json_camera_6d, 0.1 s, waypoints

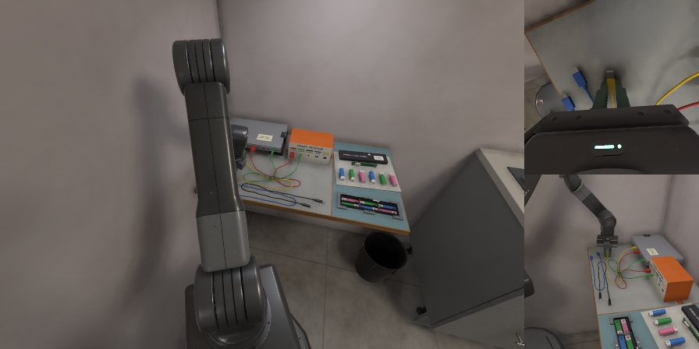R -127 1 978, -18 62 77, 47 -63 62, 14. Camera 1516, 0 -70 -72
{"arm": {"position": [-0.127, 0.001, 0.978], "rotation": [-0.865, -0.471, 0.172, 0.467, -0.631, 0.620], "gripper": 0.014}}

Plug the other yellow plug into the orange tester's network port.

{"arm": {"position": [-0.124, -0.018, 0.958], "rotation": [-0.865, -0.472, 0.171, 0.467, -0.632, 0.619], "gripper": 0.000}}
